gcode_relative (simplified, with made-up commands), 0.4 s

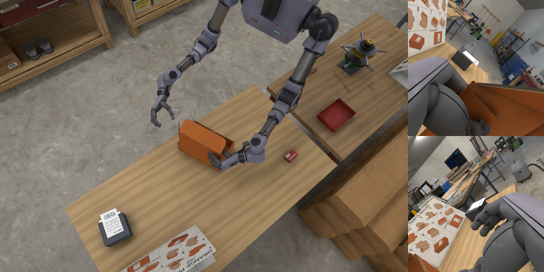R 621 -182 1007, 37 90 -25, 92 -38 0, 61, tips 15 9 124, 24 85 125, 5 84 125, -14 84 122, -36 85 109. L 632 99 997, 9 -97 -24, -99 -10 5, 5, tips 14 -25 123, 20 -45 124, 5 -46 124, -11 -51 119, -31 -59 109. Base. Camera 1067 305 2190, -38 -22 -90, -58 81 5

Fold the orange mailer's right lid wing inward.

T1 G91 G1 X16.8 Y16.6 Z-10.7 A0.0 B0.0 C0.0 S60.8
T2 G91 G1 X0.0 Y0.0 Z0.0 A0.0 B0.0 C0.0 S0.0
